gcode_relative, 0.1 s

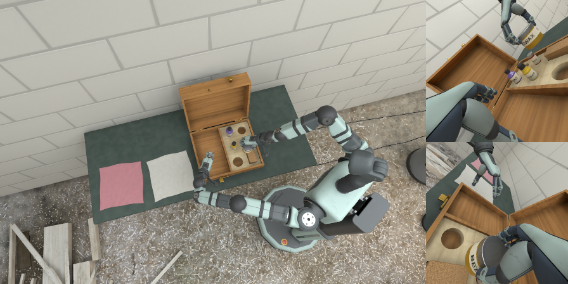R 524 68 1009, 1 1 -100, 86 51 1, 54, tips 13 7 105, 18 73 105, 3 73 105, -11 67 102. L 618 279 973, 20 -35 -92, -47 79 -40, 81, tips 13 10 103, 18 -89 104, 3 -89 105, -11 -90 102. Base. Camera 276 567 2484, 26 -24 -94, -70 -71 -1

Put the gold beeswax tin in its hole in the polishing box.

T1 G91 G1 X-1.0 Y17.5 Z-6.1 A-0.2 B0.2 C0.0 S38.7
T2 G91 G1 X0.2 Y0.3 Z-0.1
